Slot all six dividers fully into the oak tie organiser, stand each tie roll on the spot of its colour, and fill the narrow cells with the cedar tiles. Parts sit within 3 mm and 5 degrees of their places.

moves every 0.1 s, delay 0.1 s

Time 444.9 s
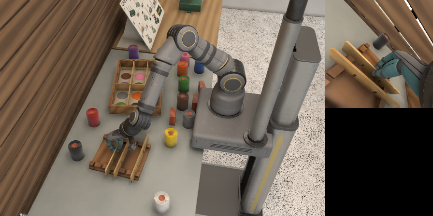C545 R453755448500600500404500527001t512533605i517546605m503546606e515658492

R500477501
R500467502500501500500
R501466505500502500500
R503471518500506500500
R505477534500511500500
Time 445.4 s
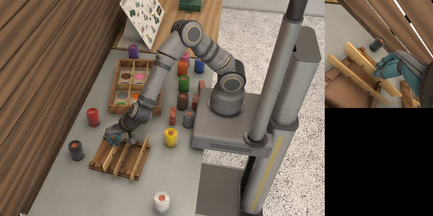C545 R453746449500600500404500528001t512533605i517546606m503546605e520653494

R507483554500519500500
R509487569500524500500
R511490580500528500500
R512492585500529499500
R512493586501529499500
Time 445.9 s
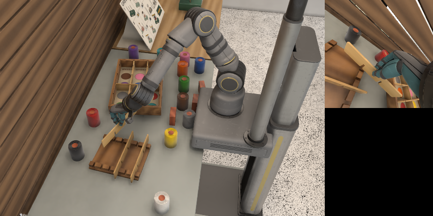C545 R457739471499600499415500552001t512533605i517546606m503546605e531645499

R512495586501530499500
R512496586501530500500
R512498587500530500500
R512499587500530500500
R512500586500529500500
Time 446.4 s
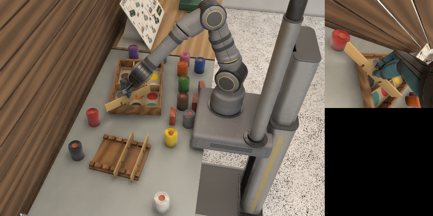C545 R463737512500600499449500586001t512533605i517546606m503546605e540641504

R512501585501529500500
R512502583501528500500
R511503576501526499500
R509505566500523500500
R507506550501518500500
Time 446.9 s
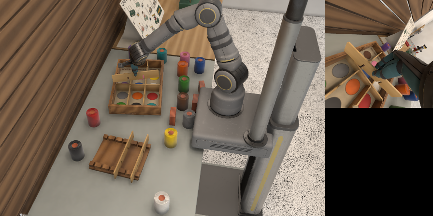C545 R469737548500600499489501599001t512533605i517546606m503546605e537645513

R505508536501512500500
R503506520501507500500
hold
hold
hold
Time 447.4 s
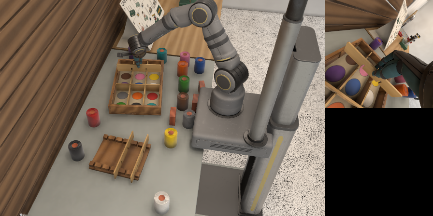C545 R470740560500600500504500600001t512533605i517546606m503546605e534648517

hold
hold
R500500499
hold
R499500499
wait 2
R500500500
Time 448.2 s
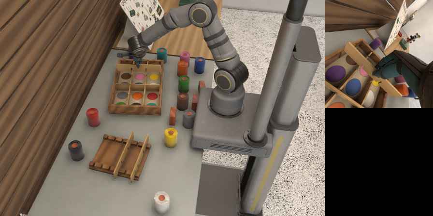C545 R470740560500600500504500600001t512533605i517546606m503546605e534648517

hold
R501500500500499501500
R501501500500497504500
R502502501501496506500
R502502501501496508500
R502503501501496508500
R501502500500496508500
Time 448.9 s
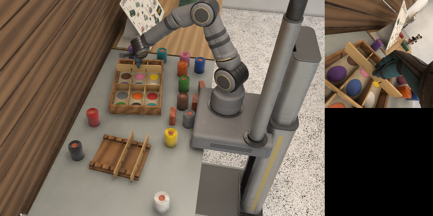C545 R470740560493600501500499600001t512533605i517546606m503545605e537646516

R501504500500496506500
R501505500500498504500
R501507500
R500508500e498503506
R500508500
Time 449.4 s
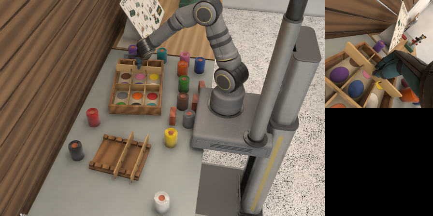C545 R471742560486599501496498600001t512533605i517546606m503545605e537645516

R500508501
R501506500
R502504500
R502502500500500499500
R501503500500500497500
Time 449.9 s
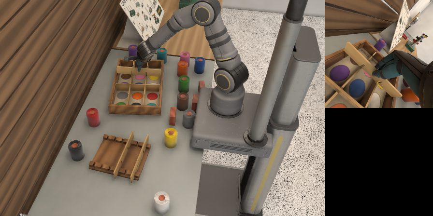C545 R471745560486599501496498600001t512533605i517546606m503546605e537646517

R499505500500500495500
R498506500500500494500
R498506500500500495500
R498505501
R499506500500500498500
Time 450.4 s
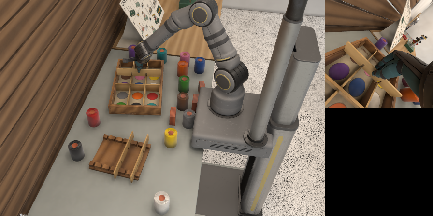C545 R471747560492600501496499600001t513533605i517546606m503545605e535648518

R499509500
R500512500
R500515500
R501515500
R501513500
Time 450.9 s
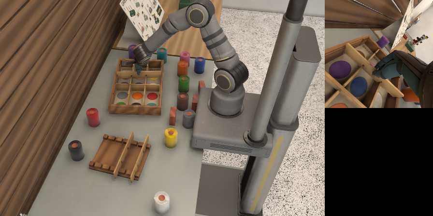C545 R470751560493600501496499600001t513533605i517546606m503545605e532650520

R500510500
R500507500
R500505500
hold
hold
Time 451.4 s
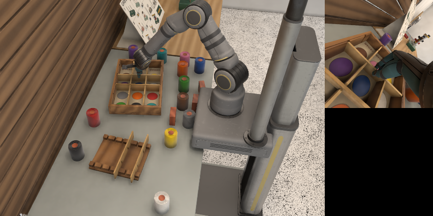C545 R470755560493600501496499600001t513533605i517546606m503545605e530652521

hold
Rt499500500i500499500m501500500
R500499500t499500500i500499500m500499500
R500491500t500499500i500501500m500501500
R500482498t500499500i500502500m499501500
R499475489500497500500t500498500i500503500m500502500
R497474477500493500500t500497500i500503500m500503500
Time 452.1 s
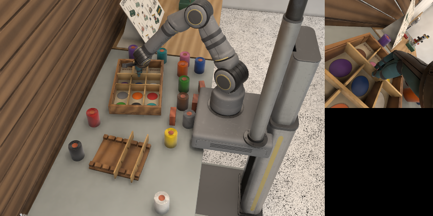C545 R470752560493600501496499600004t513531605i517549606m503547606e531651520

R492478459499486499500t500495499i500504499m500506499
R487482443500481499500i500502499m500504499
R481487431500478498500t500498499m500502500
R477491425500476499500i501500500
R475495423500475498500
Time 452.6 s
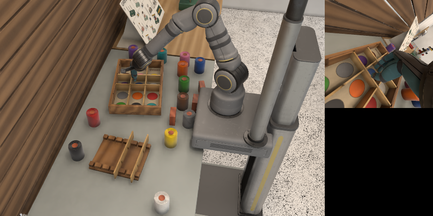C545 R465743538494600500473499596013t512527604i517552605m503552605e536645512

R476497422500474499500
R480499421500474499500
R485500420500474499500
R493502419500475498500
R500503419500475499500
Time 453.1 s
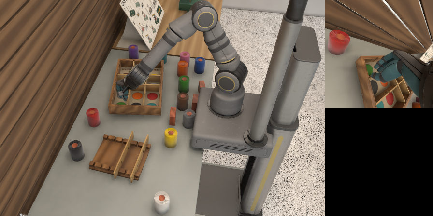C545 R456742501497600499435499576012t513527604i518552605m503552605e532645504

R508504419500475499500
R512505420500474499500
R514506421501475499500
R512507424501476499500
R509508431500479499500
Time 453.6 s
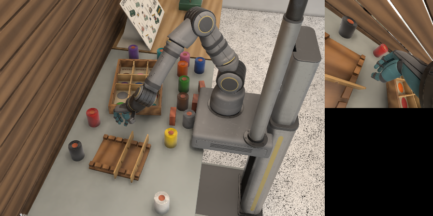C545 R460745466499600500412499547012t513527604i518552605m503552605e528647497

R506509441500481499500
R503509455500485500500
R501509468500489500500
R499506482
hold
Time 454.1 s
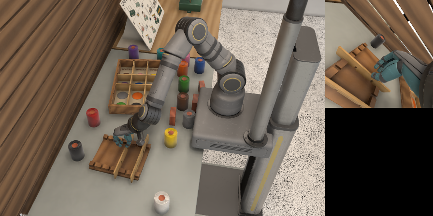C545 R461748446500600500404500527012t513527604i518552605m503552605e522651492

hold
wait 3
R500500501
R501500502
hold
hold
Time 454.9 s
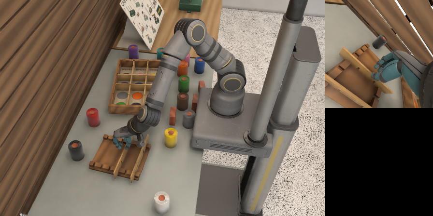C545 R461749446500600500404500527012t513527604i518552605m503552605e522651492

hold
R499508500
R499515500e489509500
R500520500
R500518501
R500512500
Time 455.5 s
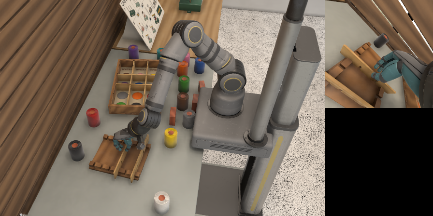C545 R461753446500600500404500527012t513527604i518552605m503552605e518655491

R500506500
hold
hold
Rt500506500i500493500m500494500
hold
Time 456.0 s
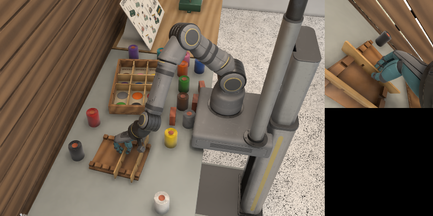C545 R461756446500600500404500527011t513527604i518551605m503551605e517655491

Ri500495500
hold
Rt500504500i499498500
Rt500506499i499497499m501497499
Rt500507499i499496499
Rt501508498i500496498m502495498
